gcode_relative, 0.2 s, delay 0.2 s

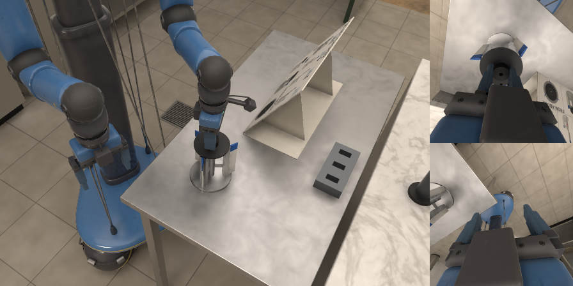R 424 -175 202, 0 0 -100, 0 -100 0, 94. L 448 108 163, 0 0 -100, -68 73 0, 34. Base. Camera 987 -283 934, -52 39 -76, 57 82 3

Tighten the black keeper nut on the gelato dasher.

T2 G91 G1 X0.0 Y0.0 Z0.0 A0.0 B0.0 C-6.4 S23.9
